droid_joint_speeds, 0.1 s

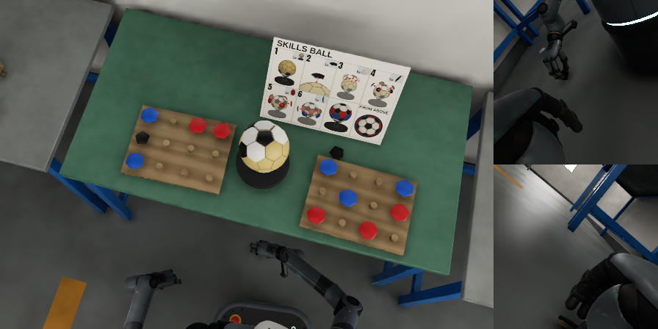R joints 31 26 -66 75 102 -20 -69, 469 65 28, 9 36 -93, 23 90 38, 20, tips 16 28 123, 25 65 125, 6 65 124, -13 40 64. L joints -52 60 20 121 98 -56 -74, 260 422 173, 0 1 -100, -49 87 1, 40, tips 17 -7 124, 27 -84 125, 6 -44 75, -13 -40 66. Torso joints 50. Base. Camera 103 66 2334, 32 4 -95, 13 -99 0

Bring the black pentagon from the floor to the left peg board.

[-0.01, 0.04, -0.01, 0.05, -0.02, 0.01, 0.03, 0.69, 0.000, -0.018, 0.000, 0.002, 0.012, 0.002, 0.000, 0.014, 0.000, 0.000, 0.000, 0.000, 0.00, 0.00, 0.00, 0.00, 0.00, 0.00, 0.00, 0.58, 0.000, 0.000, 0.000, 0.000, 0.000, 0.000, 0.000, 0.000, 0.000, 0.000, 0.000, 0.000, 0.000, 0.000, 0.000, 0.00]
